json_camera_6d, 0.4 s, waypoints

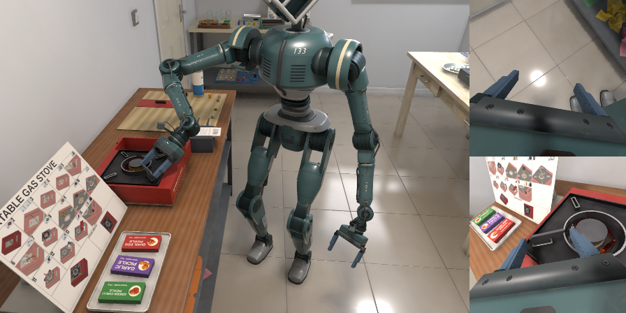R -298 43 1256, -65 73 -19, -64 -40 66, 84. L 448 417 1492, -41 90 16, -61 -40 69, 110. Base. Camera 1618, -1 -85 -53
{"right": {"position": [-0.298, 0.043, 1.256], "rotation": [-0.406, -0.555, -0.726, -0.640, -0.395, 0.659], "gripper": 0.084}, "left": {"position": [0.448, 0.417, 1.492], "rotation": [-0.682, -0.181, -0.708, -0.608, -0.398, 0.687], "gripper": 0.110}, "base": [0.000, 0.000, 0.000]}

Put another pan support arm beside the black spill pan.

{"right": {"position": [-0.275, 0.012, 1.271], "rotation": [-0.435, -0.551, -0.712, -0.598, -0.415, 0.686], "gripper": 0.084}, "left": {"position": [0.448, 0.417, 1.493], "rotation": [-0.682, -0.181, -0.708, -0.608, -0.398, 0.687], "gripper": 0.110}, "base": [0.000, 0.000, 0.000]}
